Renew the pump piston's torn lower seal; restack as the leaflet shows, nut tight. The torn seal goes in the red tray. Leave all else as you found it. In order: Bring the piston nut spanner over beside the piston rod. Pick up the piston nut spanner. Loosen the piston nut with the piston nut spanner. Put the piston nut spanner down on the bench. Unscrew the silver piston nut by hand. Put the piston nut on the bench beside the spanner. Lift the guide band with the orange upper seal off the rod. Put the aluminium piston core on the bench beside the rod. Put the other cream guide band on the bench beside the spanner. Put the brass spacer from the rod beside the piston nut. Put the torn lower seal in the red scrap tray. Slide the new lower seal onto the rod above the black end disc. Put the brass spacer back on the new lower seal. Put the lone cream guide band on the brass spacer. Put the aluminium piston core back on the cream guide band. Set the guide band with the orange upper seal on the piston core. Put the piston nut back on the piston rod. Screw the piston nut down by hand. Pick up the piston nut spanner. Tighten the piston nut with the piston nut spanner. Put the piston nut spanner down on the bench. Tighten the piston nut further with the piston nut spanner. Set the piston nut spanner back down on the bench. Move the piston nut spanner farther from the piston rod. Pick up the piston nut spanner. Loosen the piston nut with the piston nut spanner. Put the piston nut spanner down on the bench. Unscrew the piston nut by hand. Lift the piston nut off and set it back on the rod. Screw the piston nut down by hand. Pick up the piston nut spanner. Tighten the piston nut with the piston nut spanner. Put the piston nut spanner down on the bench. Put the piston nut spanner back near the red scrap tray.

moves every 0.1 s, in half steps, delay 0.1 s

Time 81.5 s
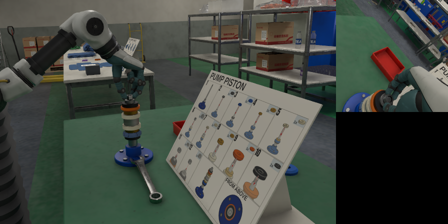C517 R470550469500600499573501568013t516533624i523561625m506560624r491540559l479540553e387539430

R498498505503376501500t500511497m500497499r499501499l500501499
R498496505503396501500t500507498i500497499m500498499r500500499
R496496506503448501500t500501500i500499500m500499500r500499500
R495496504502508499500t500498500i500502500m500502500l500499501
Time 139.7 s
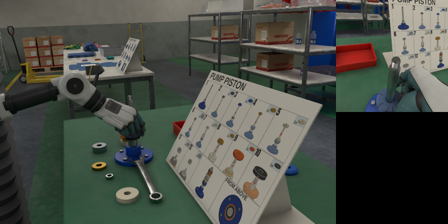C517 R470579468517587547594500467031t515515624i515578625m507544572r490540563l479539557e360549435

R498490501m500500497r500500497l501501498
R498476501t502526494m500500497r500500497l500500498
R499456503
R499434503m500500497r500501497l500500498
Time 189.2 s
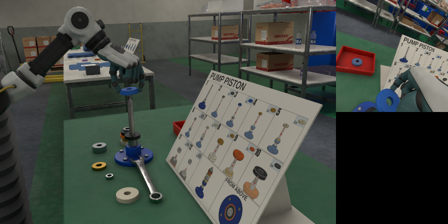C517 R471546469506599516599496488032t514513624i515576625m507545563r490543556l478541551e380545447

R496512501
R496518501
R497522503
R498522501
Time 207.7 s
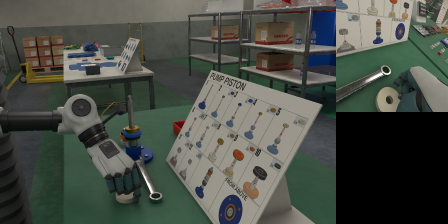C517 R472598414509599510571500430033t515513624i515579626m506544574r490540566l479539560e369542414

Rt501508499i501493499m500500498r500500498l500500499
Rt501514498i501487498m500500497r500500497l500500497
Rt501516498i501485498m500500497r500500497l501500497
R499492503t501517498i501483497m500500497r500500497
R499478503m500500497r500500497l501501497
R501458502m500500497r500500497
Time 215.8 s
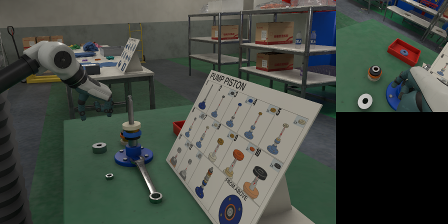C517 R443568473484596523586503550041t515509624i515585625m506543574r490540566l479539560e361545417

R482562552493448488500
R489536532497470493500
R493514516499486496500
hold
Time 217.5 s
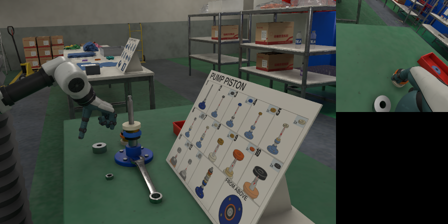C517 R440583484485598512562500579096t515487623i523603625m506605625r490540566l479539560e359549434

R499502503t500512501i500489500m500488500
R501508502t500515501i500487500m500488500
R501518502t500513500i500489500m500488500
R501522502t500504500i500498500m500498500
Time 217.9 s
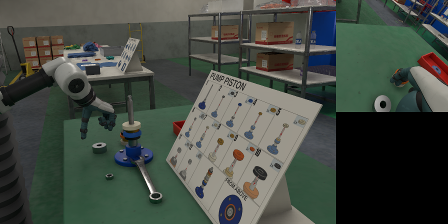C517 R440583484485598512562500579079t515499624i523592625m506595625r490540566l479539560e359550435

R500526504t500511500i500494500m500494499r500500498l500500499
R500526504t500504500i500499500m500499500r500500499l501500500
R500528504t500511500i500495500m500494500r500500498l500500499
R500526504t500498500i500499500m500498500r500500501l500500501
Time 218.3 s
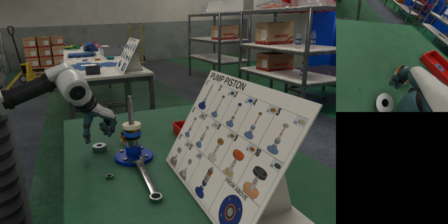C517 R440589485485598512562500579062t515510624i523586625m506588625r490540565l479539559e359550436

R501526504
R501526502i500501500
R501522502
R499514503
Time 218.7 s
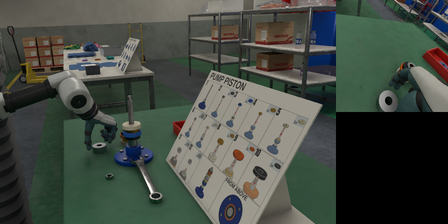C517 R440595485485598512562500579062t515508624i523585625m506586625r490540566l479539560e358550437

R499506503
hold
hold
Rt500505500i500495500m500495500
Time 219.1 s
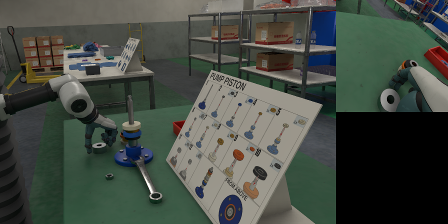C517 R440597485485598512562500579062t515508624i523585625m506586625r490540566l479539560e358550437

hold
Rt500505500i500495500m500495500
Rt500504500i500495500m500495500
Rt500504500i500495500m500495500
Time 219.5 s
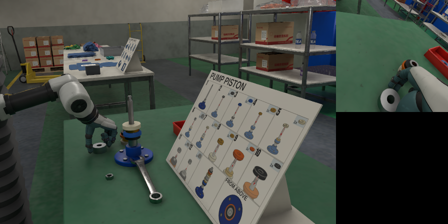C517 R440597485485598512562500579052t515513624i523580625m506580625r490540566l479539560e358550437

Rt500504500i500495500m500496500
Rt500504500i500495500m500496500
Rt499504500i500495500m500496500
Rt499504500i500495500m500496500
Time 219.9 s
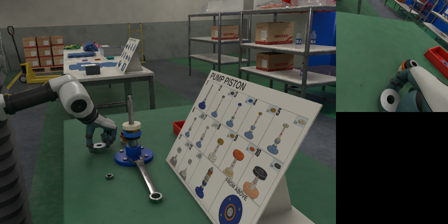C517 R440597485485598512562500579042t515517625i524574626m506575625r490540566l479539560e358550437

Rt500504500i500498500m500499500
Rt501513498i499495499m500496499r500500498l500500498
Rt502522495i499491497m500492497r500500497l501500497
Rt502523494i499489497m500490497r500500497
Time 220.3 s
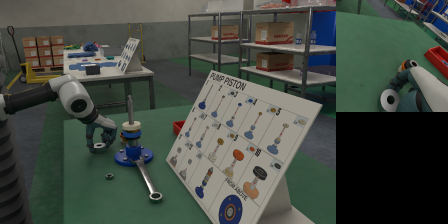C517 R440597485485598512562500579039t515519625i523572626m506574625r490540565l478539559e358550437

R500492500t502524494i499487497m500488497r500500497l501501497
R498486501r500500497
R499468503r500500497l500500498
R499452503r500500497l500500498
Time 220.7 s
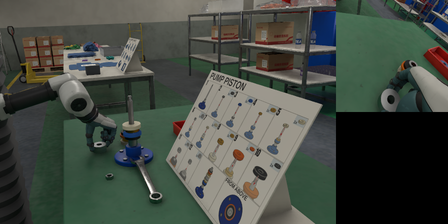C517 R440595485485598512562500579037t515520624i524572625m506573625r490540561l479540555e358550437

R501448502
R501458502m499488496r500501497l500501498
R499476503
hold
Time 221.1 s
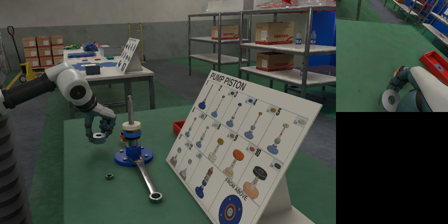C517 R440587485485598512562500579037t515520624i524571625m506573625r490541558l479541553e359550436

Rt502523494r499501499l500501498
hold
hold
Rr500502499
hold
R501498502
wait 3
R506482498
R510464494499498498500
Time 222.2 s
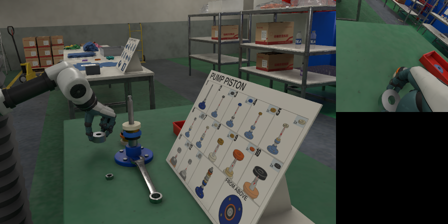C517 R440587485485598512562500579037t515520624i524571625m506573625r490543556l478542551e359550436

R522434485499496498500
R528410478499494498500
R535390475499492498500
R537384475499492498500
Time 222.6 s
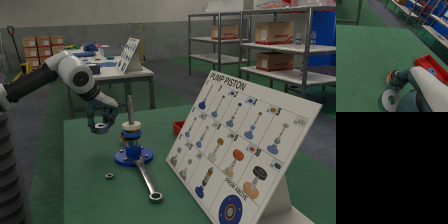C517 R444576482486598511560499580037t515520624i524571625m505573625r490543556l478542551e365548431

R543384472499490498500
R549390472499488498500
R565404468499484496500
R578424468499482496500
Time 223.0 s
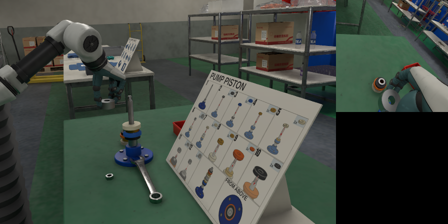C517 R453554477487599510554499584037t515520624i524571625m505573625r490543556l478542551e382540420

R580448469499480496500
R566470476499482496500
R540492487499488496500
R517502495
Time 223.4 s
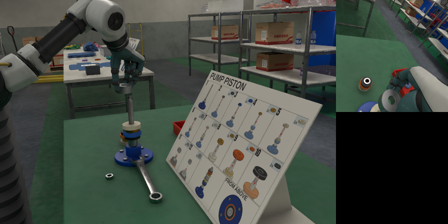C517 R467544470488599507543499590037t515520624i524571625m505573625r490543556l478542551e398530418

hold
hold
hold
hold
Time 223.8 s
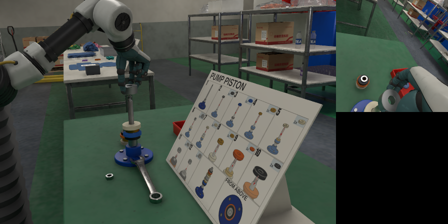C517 R470544470489599507541499591037t515520624i524571625m505573625r490543556l478542551e399529419

hold
hold
R496496501
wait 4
R496500501
R496504501
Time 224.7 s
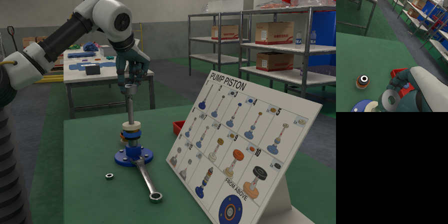C517 R470544470489599507541499591037t515520624i524571625m505573625r490543556l478542551e399529419

R496508501
R498514501
R498518501
R498522501
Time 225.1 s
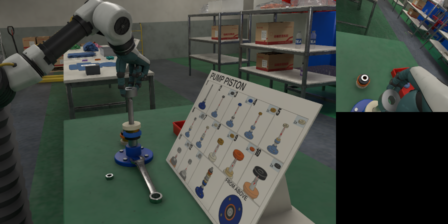C517 R470547469489599507541498591037t515520624i524571625m505573625r490543556l478542551e398530419

R498522501
R498532501
R497542503
R497554503
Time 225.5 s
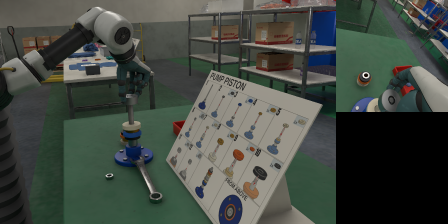C517 R470553469489599507542499591037t516520624i524571625m505573625r490543556l478542551e396532420

R497560503
R498556501
R498544501t501518496i498491498m501491497
R498528501t500506499i499497499m500497499
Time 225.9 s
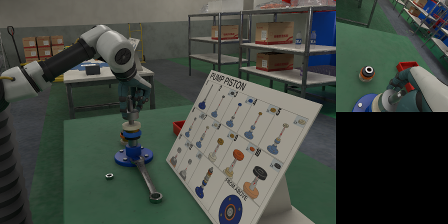C517 R470566470489599507541499591037t516520624i524571625m506573625r490543556l478542551e393535423

R496514501t500499500i500501500m500501500
Rt500497500i501503500m499503500
R498498501t500496500i500505500m500505500
Rt500488500i500514500m500512500r500498503l500499504
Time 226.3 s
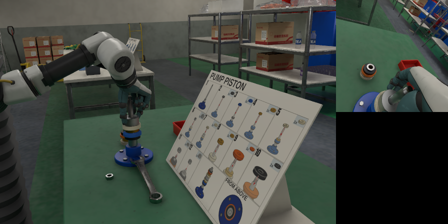C517 R470568470489599507542499591042t515517624i524573625m505575625r490543556l478542551e392536423

Rt500491500i500511500m501509500r500496505l500499503
Rt500495500r500499505l501498505
Rr500500503l500499502
Rr500500502l500500502
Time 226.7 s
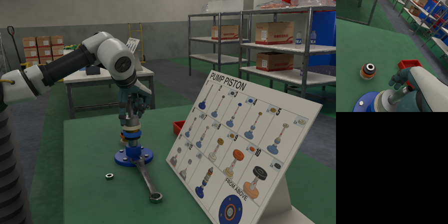C517 R470568469489599507542499591062t515508624i524585625m506585625r490541561l478540555e392536423

R499492503r500500502l500500502
R499484503r500500502
R500466500r500500502l501500502
R504444499r500500502
R503438507499500498500r500500502l500500501
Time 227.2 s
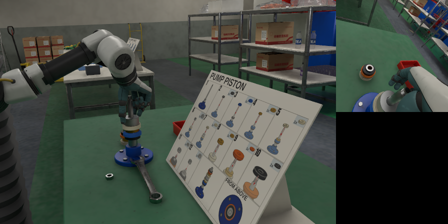C517 R470566470489599507541498591062t515508624i524585625m506585625r490541564l478540558e393535423

R497452525499502496500l500500501
R486484553496506495500t500496500i500505500m500504500
R477520578495508493500l501499501
R470548598495508493500
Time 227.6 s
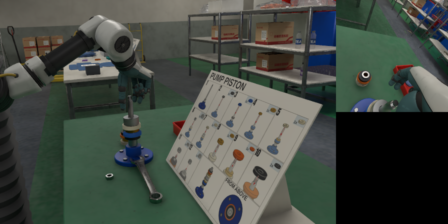C517 R470557473491599506543499590064t515507625i524586625m506586625r490541566l478540559e394535426

R465562604494510491500
R469566596493510492500m500501500
R469572585493508494500
R478564564496504495500
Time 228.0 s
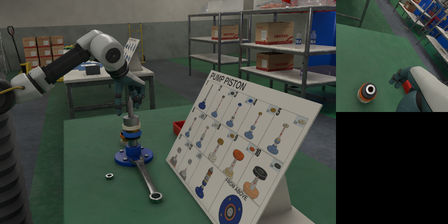C517 R464568492496600503549500587070t515504624i524590625m506589625r490541566l479539560e384544449

R484550543
R492530523
R495512509499500498500
hold
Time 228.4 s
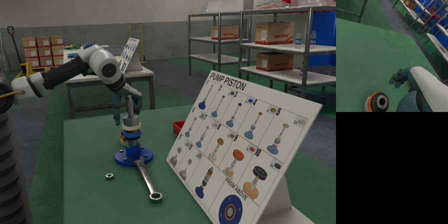C517 R461579502498600501550500587071t515504624i524590625m506590625r490541566l479539560e377545460

hold
hold
R499510503
R499526503
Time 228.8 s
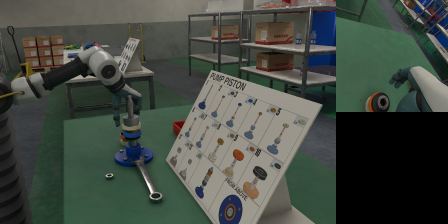C517 R461579502499600501550500586071t515504624i524590625m506590625r490541566l479539560e377545460

R499552503
R501566502
R501570502
R501560502
